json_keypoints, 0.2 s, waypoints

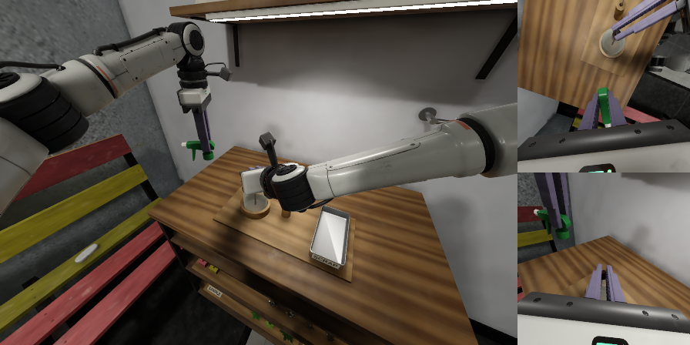R 577 100 178, 78 41 -47, 46 -89 0, 11. L 603 255 238, 0 0 -100, -97 -22 0, 20. Base. Head 10 36. Camera 156 15 487, 79 14 -59, 17 -99 0
{"right": {"points": [483.3, 50.9, 234.8, 570.3, 113.2, 178.3, 584.4, 86.0, 178.4]}, "left": {"points": [603.3, 255.2, 358.3, 583.9, 251.0, 238.3, 622.8, 259.9, 238.3]}, "base": [0.0, 0.0, 0.000], "head": [0.171, 0.633]}

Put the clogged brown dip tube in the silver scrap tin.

{"right": {"points": [483.3, 50.9, 258.8, 570.9, 112.0, 202.3, 583.8, 87.3, 202.4]}, "left": {"points": [603.1, 255.1, 358.5, 593.4, 253.2, 238.5, 613.0, 257.7, 238.5]}, "head": [0.172, 0.632]}
